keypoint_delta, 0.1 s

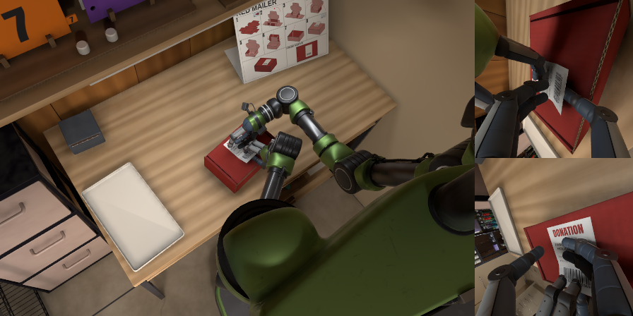R 85 1167 599, -52 79 -32, 67 61 42, 27, tips 0 -24 146, 12 21 146, -12 20 146. L 140 1169 564, -52 71 49, 52 71 -48, 19, tips 0 20 145, 12 -16 146, -12 -16 147. Base. Camera 2094, 7 90 42, 100 -8 0

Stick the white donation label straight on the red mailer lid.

R500508499489489493512511507t500500499i500516503m500518503 L504498497503504496498498501t500501500i500500500m500500500 B500500500
